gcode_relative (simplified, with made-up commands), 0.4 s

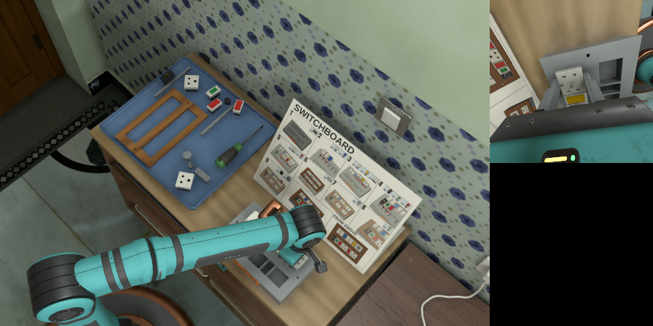R 513 -326 54, 0 0 -100, -99 15 0, 44. Camera 33 -493 1500, 39 27 -88, 58 -82 0

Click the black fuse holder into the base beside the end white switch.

G91 G1 X0.6 Y2.0 Z7.4 A-0.2 B-0.1 C0.0 S55.7
